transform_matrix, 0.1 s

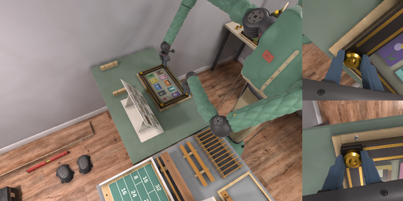R 364 -742 49, 0 0 -100, -8 100 0, 29. L 370 -347 49, 0 0 -100, 58 -81 0, 29. Base. Camera 1063 297 1267, -27 -49 -83, -88 47 1
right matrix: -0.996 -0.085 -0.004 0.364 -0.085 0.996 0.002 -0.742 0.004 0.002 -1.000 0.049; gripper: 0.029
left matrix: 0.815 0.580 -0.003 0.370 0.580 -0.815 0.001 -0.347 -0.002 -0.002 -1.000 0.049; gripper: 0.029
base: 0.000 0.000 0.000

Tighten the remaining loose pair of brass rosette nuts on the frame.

right matrix: -0.918 0.396 -0.001 0.365 0.396 0.918 0.002 -0.742 0.002 0.002 -1.000 0.049; gripper: 0.019
left matrix: 0.993 0.120 -0.003 0.368 0.120 -0.993 0.003 -0.347 -0.003 -0.004 -1.000 0.049; gripper: 0.019
